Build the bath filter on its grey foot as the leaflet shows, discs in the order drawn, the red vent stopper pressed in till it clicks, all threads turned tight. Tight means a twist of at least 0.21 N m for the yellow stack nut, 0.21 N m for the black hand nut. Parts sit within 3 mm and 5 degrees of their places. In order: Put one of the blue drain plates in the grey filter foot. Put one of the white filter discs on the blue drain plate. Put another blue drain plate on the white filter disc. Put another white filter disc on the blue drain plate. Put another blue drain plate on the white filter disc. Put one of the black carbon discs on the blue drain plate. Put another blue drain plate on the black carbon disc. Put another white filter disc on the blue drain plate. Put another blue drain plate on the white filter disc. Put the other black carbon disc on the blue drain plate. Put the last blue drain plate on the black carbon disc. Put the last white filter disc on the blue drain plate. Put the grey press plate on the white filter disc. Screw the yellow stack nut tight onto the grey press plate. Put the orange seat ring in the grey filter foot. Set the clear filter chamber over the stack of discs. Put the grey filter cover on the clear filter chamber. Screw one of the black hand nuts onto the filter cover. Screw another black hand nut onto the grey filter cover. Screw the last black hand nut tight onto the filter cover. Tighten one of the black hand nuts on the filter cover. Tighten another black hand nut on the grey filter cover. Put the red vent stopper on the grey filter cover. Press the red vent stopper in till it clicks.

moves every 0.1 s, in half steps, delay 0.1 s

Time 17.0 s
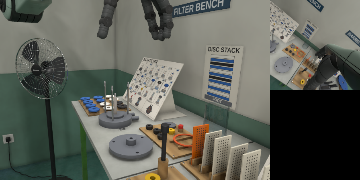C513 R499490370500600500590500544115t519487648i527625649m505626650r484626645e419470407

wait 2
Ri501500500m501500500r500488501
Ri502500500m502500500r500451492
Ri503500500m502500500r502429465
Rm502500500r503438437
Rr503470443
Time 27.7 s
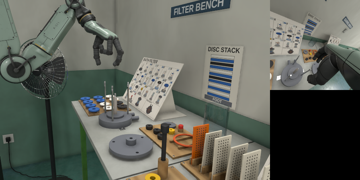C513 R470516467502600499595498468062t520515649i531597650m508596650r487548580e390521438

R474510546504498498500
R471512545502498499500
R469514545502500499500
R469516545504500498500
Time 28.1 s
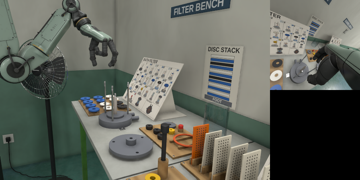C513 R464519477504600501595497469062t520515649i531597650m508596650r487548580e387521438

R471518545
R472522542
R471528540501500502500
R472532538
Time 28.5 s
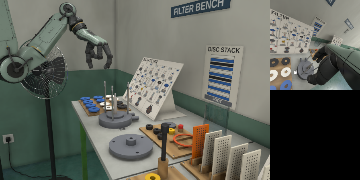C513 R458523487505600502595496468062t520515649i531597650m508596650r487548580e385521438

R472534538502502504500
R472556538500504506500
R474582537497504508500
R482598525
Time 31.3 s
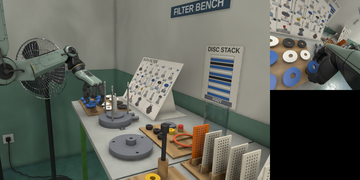C513 R449564498500600500594500465049t520521648i530589650m508590650r487548575e379522431

R512404488r500501497
R524408479498496501500
R535416470498492501500r500501497
R548428458498490501500
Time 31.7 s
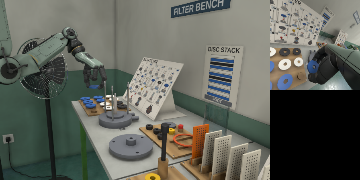C513 R453543495500600500595500468049t520521648i531589650m508589650r487549571e382522435

R557438450500488500500r500501497
R563450443500488500500
R568462439499488498500
R571480437499486498500r500502499
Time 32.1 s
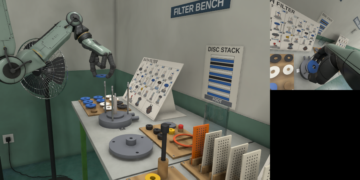C513 R466530483499600500597501477049t520521648i531589650m508589650r486550568e386522436

R568500439499486498500
R550538453499490498500
R530570472499494498500
R511576489
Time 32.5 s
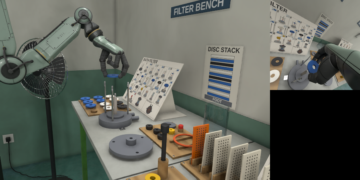C513 R479534471499600500599501486049t520521648i531589650m508589650r486552567e385522433

R502562499
R499536503
hold
hold
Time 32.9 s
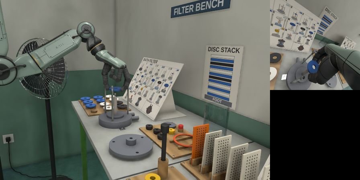C513 R480545471499600500599501487049t520521648i531589650m508589650r486552567e381522431

hold
R496518502
R494538502
R496558502
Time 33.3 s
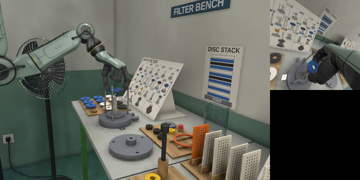C513 R479548471500600500599500486049t520521648i531589650m508589650r486552567e379522430

R497572499
R499576498
R500572500t500510499i500495499m500495499
R500558500t500503500i500498500m500498500
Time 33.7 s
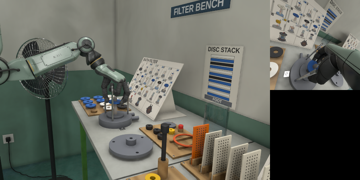C513 R479563471499600500599501486049t520521648i531589650m508589650r486552567e375522428

R500540500t500499500i500501500m500501500
R500520500
R500506500i500501500m500501500
Rt500499500i500501500m500501500
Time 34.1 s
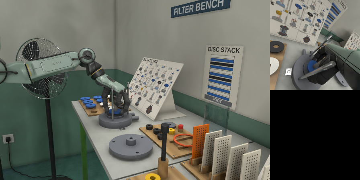C513 R479571471500600500599500486052t520519649i531591650m508591650r486552567e375522428

Rt500497500i500503500m500503500
R500500500i500504500m500503500
Rt500498500m500503500r500499502
R500496500t500501500r500498506
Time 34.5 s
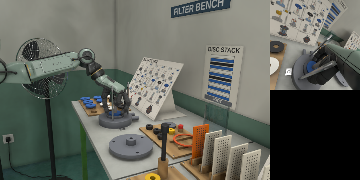C513 R479571471500600500599500486058t520517649i531594650m508594650r486552567e374522428

R500472500t500499500i500503500m500503500
R500444500i500502500r500499506
R500420500r500499506
R500406500r500499506
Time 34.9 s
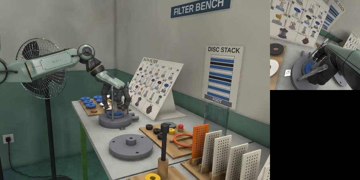C513 R479562471500600500599500486061t520516649i531596650m508597650r487550574e376522428

R500402500r500499504
R500402500
R501402502
R498408510
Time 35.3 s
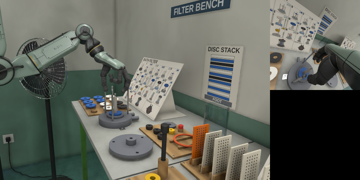C513 R479540471501600500599500486061t520516649i531596650m508597650r487549579e383522432

R487444536498506501500
R479486563498512501500
R474526578499514503500
R474550578501514502500
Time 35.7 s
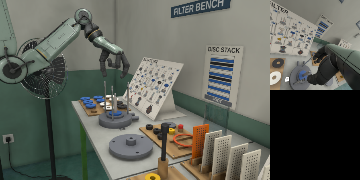C513 R476531481501600500598499480062t520516649i531596650m508597650r487549579e388521438

R476564571500512500500
R476568567500510500500
R478572561503510501500
R480576556503510501500
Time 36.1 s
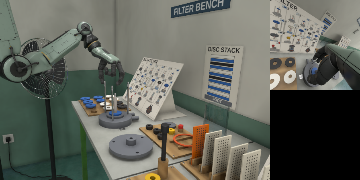C513 R470546496500600499596499471062t520516649i531596650m508597650r487549579e388521441

R483582548502508499500
R488584538502506499500
R491576521
R496558506
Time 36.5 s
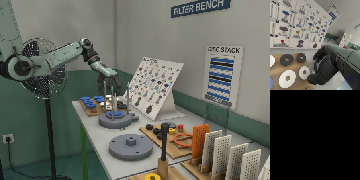C513 R467564506500600499594499465062t520516649i531596650m508597650r487549579e388521443

R499532498
R499510498
R500500500
hold
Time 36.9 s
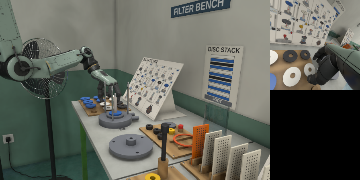C513 R467570507500600500594500466062t520516649i531596650m508597650r487549579e388521443

hold
hold
R500518500500502500500
R500534500
R500536500
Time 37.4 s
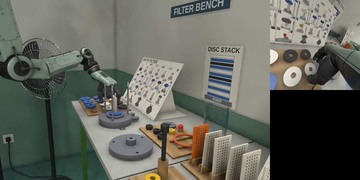C513 R467574507500600500594500465062t520516649i531596650m508597650r487549579e388521443

R500532500t500502500i500498500m500498500
R500520500t500505500i500495500m500495500
R500506500500500500500t500509500i500491500m500491500
R500502500t500505500i500495500m500495500
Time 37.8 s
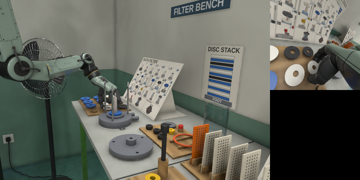C513 R467578507500600500594500465053t520520649i531592650m508592650r487549579e388521443

Rt500499500i500495500m500495500
Rt500502499i500499499m500499499
R500494500t500508499i499497499m500497499r500500498
R499468498t501515498i499496499m500496499r500500496
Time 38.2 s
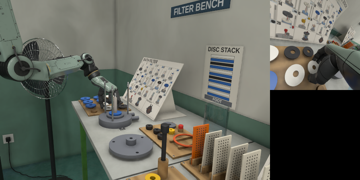C513 R467578507500600500594500465051t519520648i531590650m508590650r487549579e388521443

R501438497m500495499
R503416492500498500500i500494499m500494498r500500497
R506402482498496501500i499493499m500493498r500500497
R511400469498494501500r500500497
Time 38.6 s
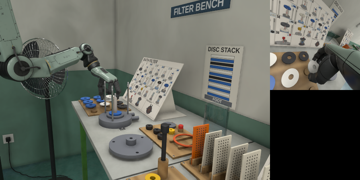C513 R468561505500600500594500466049t520522648i531589650m508590649r487549575e388521443

R517406458499494503500r500501497
R521412446499492503500r500501497
R524416438500490500500
R524424429499488498500r500501497
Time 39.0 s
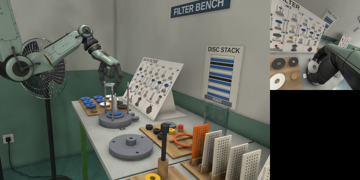C513 R472541493500600501596500472049t520522648i531589650m508590649r487550571e389521441

R527432424497486499500
R530446416498486501500
R532468415498486501500r500501498
R524520438498490501500
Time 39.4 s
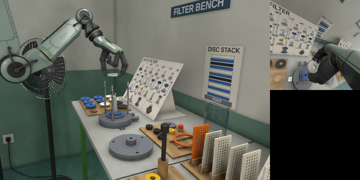C513 R478529475499600500599501483049t520522648i531589650m508590649r487551568e389521437

R512570467499494498500
R503582488499498498500
R499568498
R499538503
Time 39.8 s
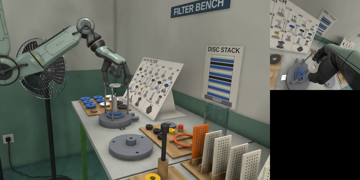C513 R480544471499600500599501486049t520522648i531589650m508590649r487551567e382522432

R499514503
hold
hold
R496516502
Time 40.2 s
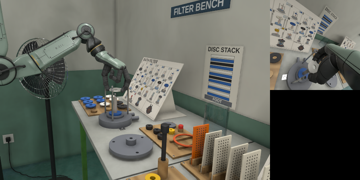C513 R480545471500600500599500486049t520522648i531589650m508590649r487551567e381522431

R494536502
R496556502
R499570498
R499576498
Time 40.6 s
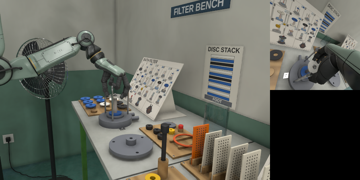C513 R479557471499600499599500486048t520522648i530589650m508590649r487551567e377522429

R500572500t500509499i500496500m500495499
R500556500t500503500i500499500m500498500
R499538498t500499500i500501500m500501500
R499520498
